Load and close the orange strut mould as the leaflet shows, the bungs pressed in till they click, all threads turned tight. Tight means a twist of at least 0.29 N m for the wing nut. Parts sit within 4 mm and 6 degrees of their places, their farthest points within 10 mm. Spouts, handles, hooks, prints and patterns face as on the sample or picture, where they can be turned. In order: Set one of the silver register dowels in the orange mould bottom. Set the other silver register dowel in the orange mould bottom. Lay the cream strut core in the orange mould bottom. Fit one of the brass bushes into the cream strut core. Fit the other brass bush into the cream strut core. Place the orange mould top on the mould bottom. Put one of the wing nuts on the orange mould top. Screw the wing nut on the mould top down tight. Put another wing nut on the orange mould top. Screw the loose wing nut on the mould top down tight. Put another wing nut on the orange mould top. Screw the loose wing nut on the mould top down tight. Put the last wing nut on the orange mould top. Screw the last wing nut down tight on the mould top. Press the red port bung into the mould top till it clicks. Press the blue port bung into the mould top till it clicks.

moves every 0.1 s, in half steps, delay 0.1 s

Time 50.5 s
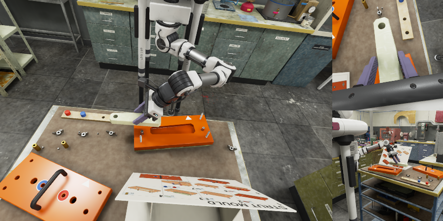C549 R483624350437578497496501600044e578608414

R617506507500490500500
R616516504500490500500
R605530501500492500500
R583548499500494500500
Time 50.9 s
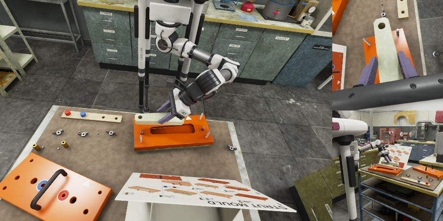C549 R506625352437578493489501599044e587612428

R554554500
R527548500501498498500
R509530500
R502514501
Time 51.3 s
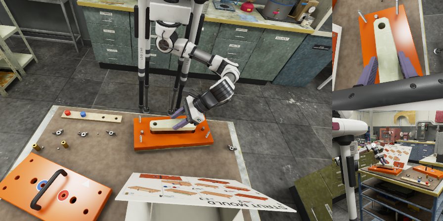C549 R519634352437577491486501599044e590618435

hold
hold
R501512498499500502500
R501524498
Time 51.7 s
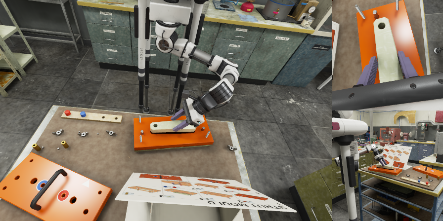C549 R519636353438578491486500599044e590619436

R501532498
R500528500
R500520500
hold
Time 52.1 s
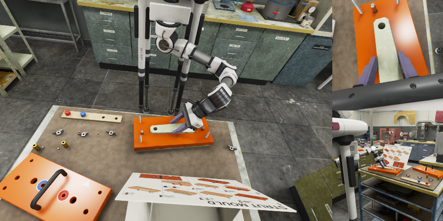C549 R519642352437577490486501599044e590622436

hold
R500506500500500500519
hold
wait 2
R500500500
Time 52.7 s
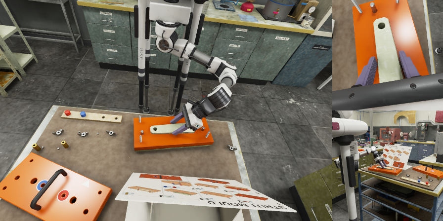C549 R519643352437577491486500599055e590623437

hold
R500490500
R500474500
R487458498500498500500
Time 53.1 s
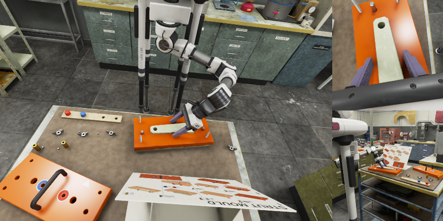C549 R519642352437577490486501599063e590623437

R465448494
R436450486500492500496
R410458480500486500500
R391470477500480500500
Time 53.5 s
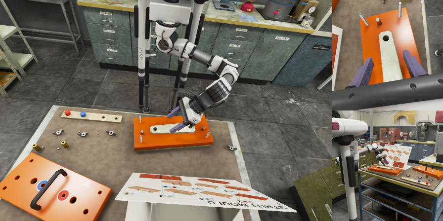C549 R513633351437577489484501599063e589617432

R383478475500478500500
R381484474499474502496
R381488474499472502500
R382490472499470502496
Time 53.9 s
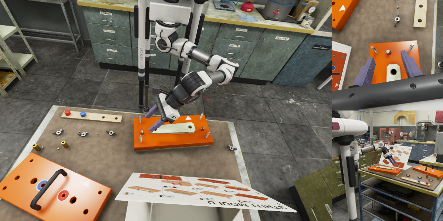C549 R490628346440577480469500595055e583609421

R382494472499470502500
R382496472499468502496
R384498473499468502500
R384498473497466501496
